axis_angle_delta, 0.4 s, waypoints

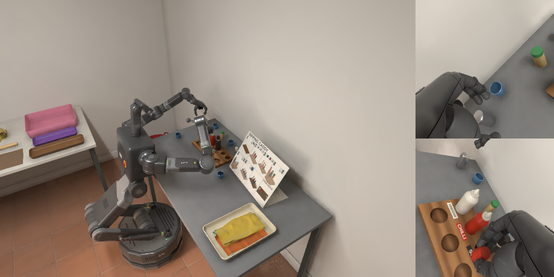R 526 -55 171, -1 0 -100, 81 59 -1, 14, tips 13 32 124, 22 61 125, 7 62 125, -10 43 56, -22 42 51. L 650 244 176, 1 -1 -100, -98 21 -1, 53, tips 15 -13 124, 24 -80 125, 6 -81 125, -10 -40 66, -21 -39 60. Base. Camera -231 -1437 1281, 40 71 -58, 86 -50 -2

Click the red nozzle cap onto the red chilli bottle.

right position: 7.0 5.2 0.0; rotation: 0.01 -0.04 -1.00 9.8; gripper: 0.0; thumb: 0.4 3.1 -1.4; index: -0.2 -1.9 -0.8; middle: -0.1 -1.6 -0.8; ring: 0.0 0.0 0.0; little: 0.0 0.0 0.0
left position: 0.8 5.5 -0.7; rotation: 0.22 -0.12 0.97 1.5; gripper: 5.3; thumb: 0.0 0.0 0.0; index: 0.0 0.0 0.0; middle: 0.0 0.0 0.0; ring: 0.0 0.0 0.0; little: 0.0 0.0 0.0
base: 0.0 0.0 0.0
